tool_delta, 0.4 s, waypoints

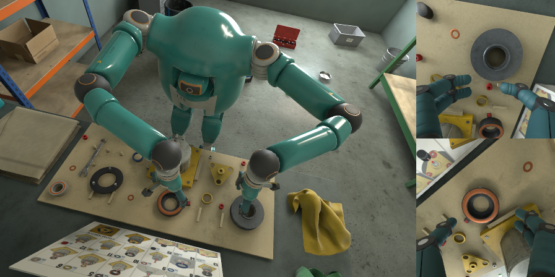R -46 675 260, 0 100 1, -73 0 69, 104, tips 0 -61 146, 12 60 146, -12 60 147. L 190 673 249, 0 100 0, -12 0 -99, 45, tips 0 32 130, 12 -30 130, -12 -30 130. Base. Camera 766, 10 81 58, 99 -12 0

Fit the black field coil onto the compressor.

R515487527501501499501t500500500i500500501m500500500 L500500500500500500501t500500500i500500500m500500500 B500500500
